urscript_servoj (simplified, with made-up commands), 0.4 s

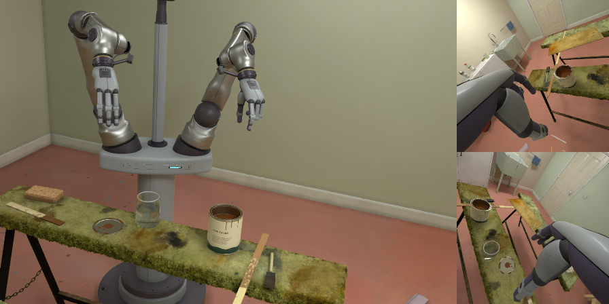R joints -29 11 103 -39 45 35, 499 -144 352, 0 0 -100, 98 18 0, 106, tips 16 -12 136, 28 115 137, 6 116 138, -18 116 134. L joints -15 -4 120 -53 45 61, 438 302 326, 2 -4 -100, -95 -33 0, 43, tips 17 -5 137, 26 -93 135, 5 -37 99, -11 -31 88. Camera 1889 15 805, -92 15 -37, 13 99 9
right: servoj([-0.5113, 0.1853, 1.7892, -0.6731, 0.7859, 0.6108])
right: rq_move(0)
right: set_thumb([0.016, -0.012, 0.136])
right: set_index([0.028, 0.115, 0.137])
right: set_middle([0.006, 0.116, 0.138])
right: set_ring([-0.018, 0.116, 0.134])
left: servoj([-0.2589, -0.0776, 2.1030, -0.9301, 0.7816, 1.0642])
left: rq_move(151)
left: set_thumb([0.017, -0.005, 0.137])
left: set_index([0.026, -0.093, 0.135])
left: set_middle([0.005, -0.037, 0.099])
left: set_ring([-0.011, -0.031, 0.088])

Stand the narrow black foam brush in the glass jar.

right: servoj([-0.5107, 0.1860, 1.7880, -0.6713, 0.7862, 0.6091])
left: servoj([-0.1280, 0.1475, 2.0726, -1.2146, 0.6914, 1.5520])
left: rq_move(216)
left: set_thumb([0.017, -0.024, 0.114])
left: set_index([0.025, -0.074, 0.114])
